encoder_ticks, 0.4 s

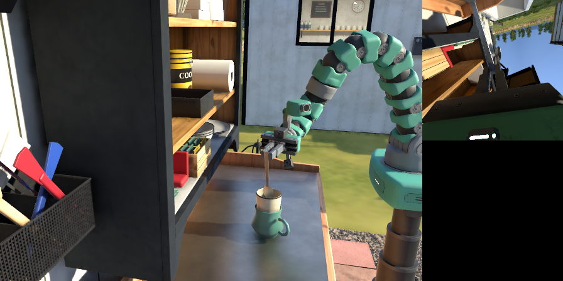R joints -16 10 -9 32 -47 -28 22, 521 419 272, 30 95 -7, -95 30 -2, 12. Torso joints 406. Camera 461 1366 613, 22 -93 -31, -97 -23 0
1868,2167,1948,2417,1515,1726,2300,12,406

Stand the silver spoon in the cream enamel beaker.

1876,2203,1931,2417,1557,1702,2227,0,406
